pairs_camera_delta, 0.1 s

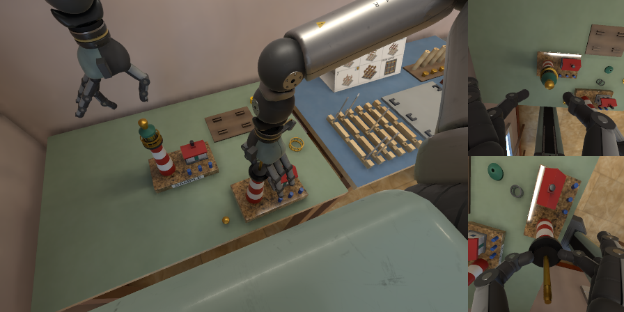R 75 33 586, 1 56 83, 70 58 -41, 36, tips 0 -28 134, 23 86 141, 0 26 135, -23 86 141. L -261 -138 522, -1 54 84, 93 -30 20, 55, tips 0 37 145, 23 -102 129, 0 -36 147, -23 -103 129. Base. Head -21 57. Camera 1531, 0 -54 -84

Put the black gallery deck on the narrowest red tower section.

R: position x=+0 y=+1 z=+1 rotation rx=-0.1 ry=+0.0 rz=+0.0 grip=+79 thumb thumb_x=+0 thumb_y=-42 thumb_z=+13 index index_x=+0 index_y=+13 index_z=-9 middle middle_x=+0 middle_y=+46 middle_z=+12 ring ring_x=+0 ring_y=+16 ring_z=-11 | L: position x=+0 y=+0 z=+0 rotation rx=+0.0 ry=+0.0 rz=+0.0 grip=+1 thumb thumb_x=+0 thumb_y=+1 thumb_z=+0 index index_x=+0 index_y=+0 index_z=+0 middle middle_x=+0 middle_y=+0 middle_z=+0 ring ring_x=+0 ring_y=+1 ring_z=+1 | base forward=+0 left=+0 turn_left=+0.0
